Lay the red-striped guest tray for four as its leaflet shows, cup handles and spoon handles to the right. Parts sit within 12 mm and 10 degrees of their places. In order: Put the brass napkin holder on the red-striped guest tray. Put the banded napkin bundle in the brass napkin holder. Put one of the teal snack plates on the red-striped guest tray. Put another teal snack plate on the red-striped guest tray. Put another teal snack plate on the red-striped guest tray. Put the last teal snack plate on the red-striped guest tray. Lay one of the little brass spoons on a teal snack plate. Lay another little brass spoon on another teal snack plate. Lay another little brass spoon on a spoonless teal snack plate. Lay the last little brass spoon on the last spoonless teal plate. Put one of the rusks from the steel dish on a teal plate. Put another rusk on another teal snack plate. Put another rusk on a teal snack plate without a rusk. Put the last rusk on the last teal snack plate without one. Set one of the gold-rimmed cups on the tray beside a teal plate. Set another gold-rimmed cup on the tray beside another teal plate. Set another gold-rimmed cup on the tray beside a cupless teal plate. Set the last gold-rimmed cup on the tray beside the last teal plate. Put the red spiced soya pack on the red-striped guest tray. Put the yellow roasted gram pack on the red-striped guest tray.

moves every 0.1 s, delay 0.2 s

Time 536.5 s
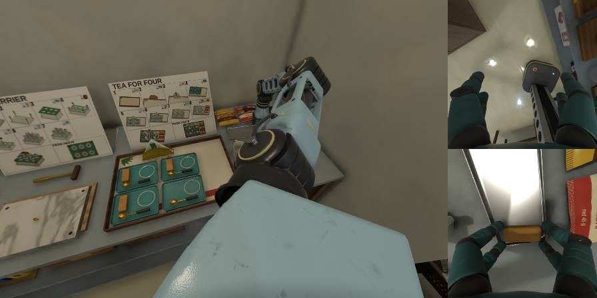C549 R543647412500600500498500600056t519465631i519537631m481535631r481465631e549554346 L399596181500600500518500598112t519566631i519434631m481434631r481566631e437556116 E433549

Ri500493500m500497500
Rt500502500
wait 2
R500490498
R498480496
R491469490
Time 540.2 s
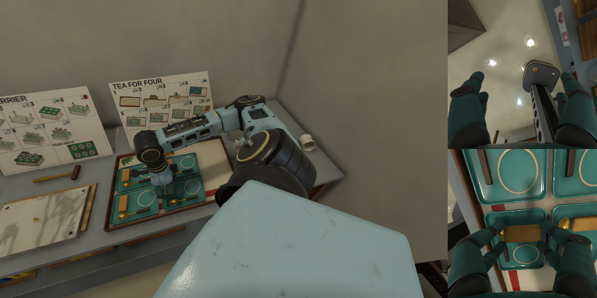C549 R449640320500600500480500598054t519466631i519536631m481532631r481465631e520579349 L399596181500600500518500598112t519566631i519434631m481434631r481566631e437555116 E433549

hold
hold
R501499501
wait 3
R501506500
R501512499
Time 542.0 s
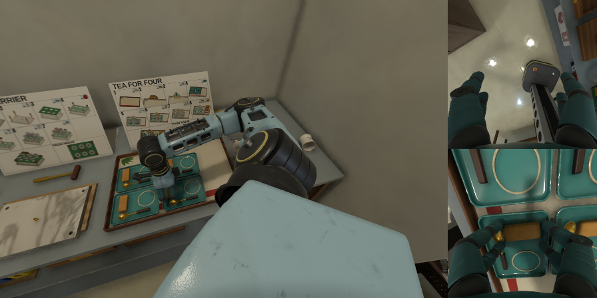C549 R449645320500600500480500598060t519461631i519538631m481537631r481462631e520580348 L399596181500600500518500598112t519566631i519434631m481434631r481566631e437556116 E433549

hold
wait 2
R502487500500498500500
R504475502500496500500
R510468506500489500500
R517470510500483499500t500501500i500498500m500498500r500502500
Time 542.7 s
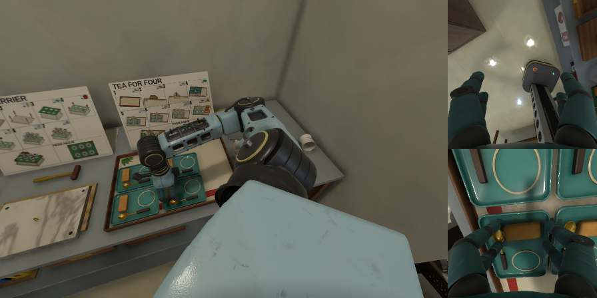C549 R449644320500600500479500598066t519459631i519541631m481541631r481459631e520580348 L399596181500600500518500598112t519566631i519434631m481434631r481566631e437556116 E433549

R525476516500479499500i500499500m500499500r500501500
R530482519500477499500
R533487522500477500500
R535491522500477499500
R535493523500477499500
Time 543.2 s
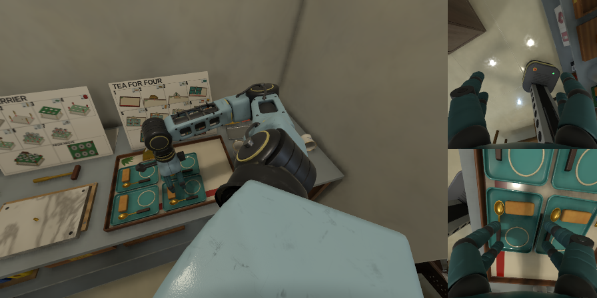C549 R457632326500600500456499590064t519460631i519540631m481540631r481460631e529569351 L399596181500600500518500598112t519566631i519434631m481434631r481566631e437556116 E433549

R535494523499477499500
R535495523499477500500
R536496523500477500500
R536497523500477500500
R536497523500477500500
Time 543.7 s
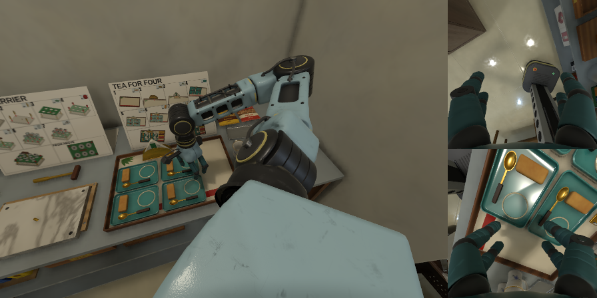C549 R472629336500600500427500568064t519460631i519540631m481540631r481460631e544551348 L399596181500600500518500598112t519566631i519434631m481434631r481566631e437556116 E433549

R536498523500477499500e521474481
R535498523500477499500
R535499523500477500500
R536499523500477500500
R536499523501477500500
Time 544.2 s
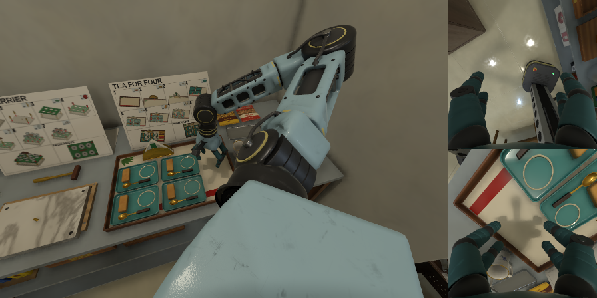C549 R487628346500600500408500538064t519460631i519540631m481540631r481460631e554537339 L399596181500600500518500598112t519566631i519434631m481434631r481566631e437556116 E433549

R536499523501477499500
R536500523500477499500
R536501523500477499500
R535502523500478500500
R533503521500479500500
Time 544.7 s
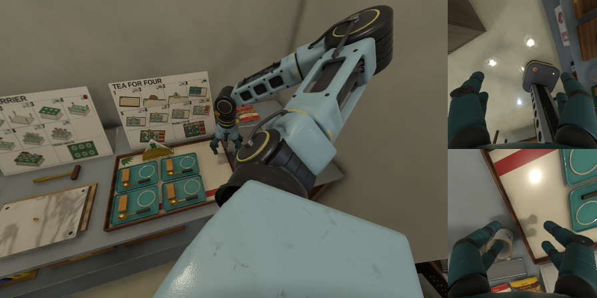C549 R503628357500600500400500504064t519460631i519540631m481540631r481460631e560529331 L399596181500600500518500598112t519566631i519434631m481434631r481566631e437556116 E433549

R528504517500482500500
R521505513501485499500
R513504508501491499500
hold
hold
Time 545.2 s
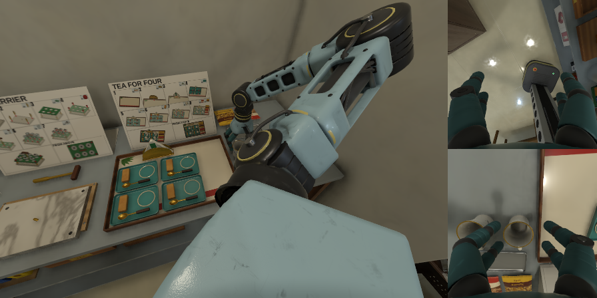C549 R516630366499600499404499474064t519460631i519540631m481540631r481460631e563529327 L399596181500600500518500598112t519566631i519434631m481434631r481566631e437556116 E433549

hold
hold
hold
R500499499
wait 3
R498507505
R496515510
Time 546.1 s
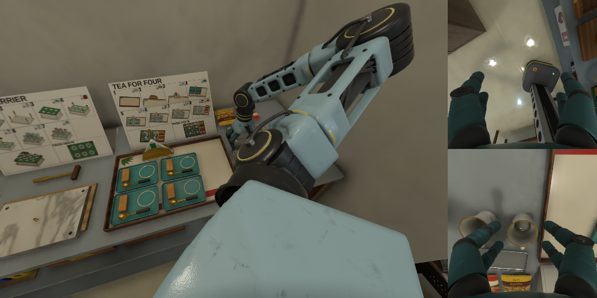C549 R517630367500600500405500470064t519460631i519540631m481540631r481460631e564529327 L399596181500600500518500598112t519566631i519434631m481434631r481566631e437556116 E433549

R496523510
R498526507
R500526502
R501523500
R501514499
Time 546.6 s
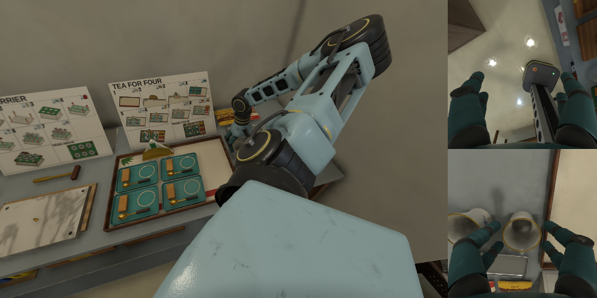C549 R516638370500600499404500470064t519460631i519540631m481540631r481460631e561533332 L399596181500600500518500598112t519566631i519434631m481434631r481566631e437556116 E433549

hold
R501501499
Rt500506500i500494500m500494500r500506500
Rt500512500i500488500m500488500r500512500
Rt500512500i500488500m500488500r500512500
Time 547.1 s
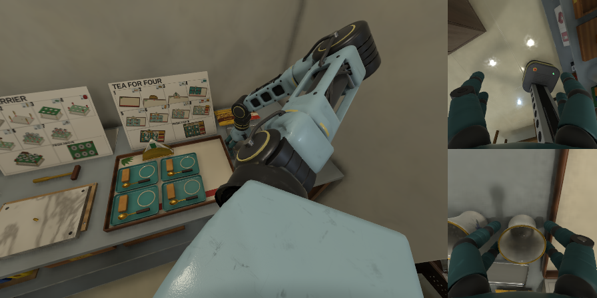C549 R516643370500600500404500470064t519460631i519540631m481540631r481460631e559535335 L399596181500600500518500598112t519566631i519434631m481434631r481566631e437556116 E433549

Rt500512500i500488500m500488500r500512500
Rt500512500i500488500m500488500r500512500
Rt500508500i500489500m500488500r500511500
Rt500502499i500497499m500497499r500503499
Rt500505497i500492497m500492497r500508497
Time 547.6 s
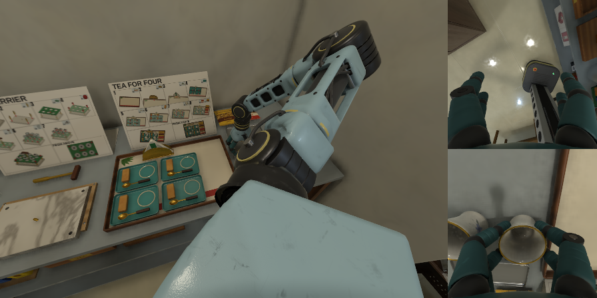C549 R516643370500600500404500470034t519476632i519526632m481526631r481474632e559535335 L399596181500600500518500598112t519566631i519434631m481434631r481566631e437556116 E433549

R500500500500501500500t500509496i500486495m500486495r500514495
Rt500510497i500485495m500485495r500515495
Rr500514496
Rm500486496
hold
hold
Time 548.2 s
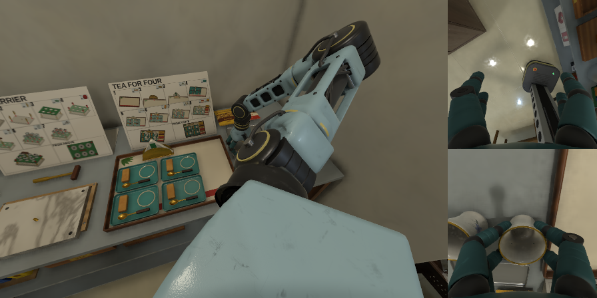C549 R516643370500600500404500471032t519476630i519525631m481525631r481476631e559536335 L399596181500600500518500598112t519566631i519434631m481434631r481566631e437556116 E433549

R500490499500501501500
R499480499500503501500
R495475498500509500500
R490476496500514500500
R483479495500519500500
R477483494500521500500
R474486493500522500500
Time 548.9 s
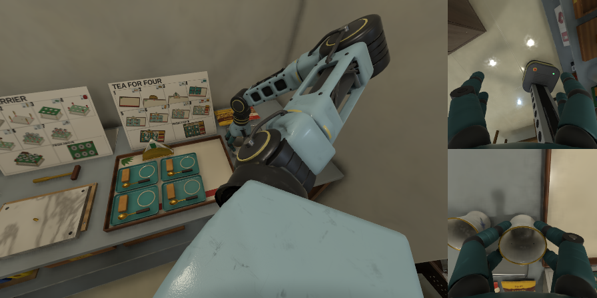C549 R514636370500600500402500480032t519476630i519525631m481525631r481476631e560533333 L399596181500600500518500598112t519566631i519434631m481434631r481566631e437556116 E433549

R472490492500522500500
R471492492500522501500
R470494492500522501500
R470495491500522500500e492514512
R469496492500522500500
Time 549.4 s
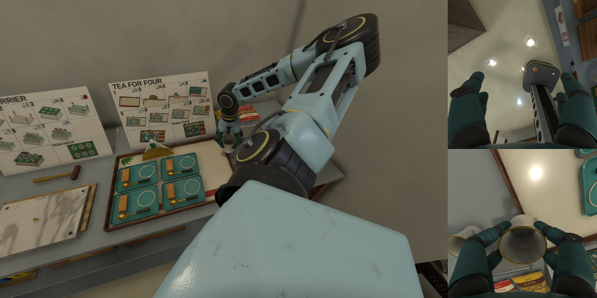C549 R502630367500600500401500514032t519476630i519525631m481525631r481476631e558533335 L399596181500600500518500598112t519566631i519434631m481434631r481566631e437556116 E433549

R469497492500522501500
R469498492500522501500
R470499492500522501500
R470499492500522500500
R470500492500522500500
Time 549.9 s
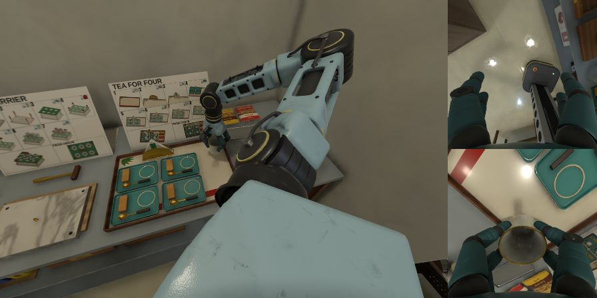C549 R488629363500600500411500546032t519476630i519525631m481525631r481476631e553540341 L399596181500600500518500598112t519566631i519434631m481434631r481566631e437556116 E433549

R470501492500522500500
R470502491501522501500
R469502492501522501500
R469503491501522501500
R470505492500522501500
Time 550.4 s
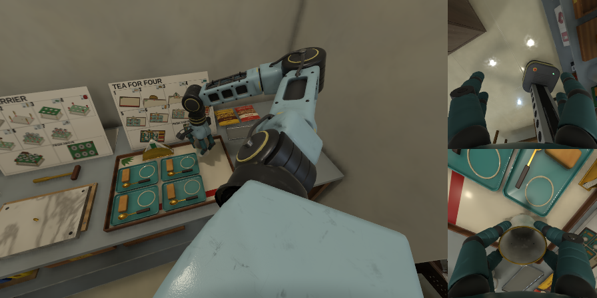C549 R475630360501600500432500573032t519476630i519525631m481525631r481476631e546549347 L399596181500600500518500598112t519566631i519434631m481434631r481566631e437556116 E433549

R472508492500522500500
R475511493500521500500
R481512494501517500500
R488512496501513501500
R495508498501508501500
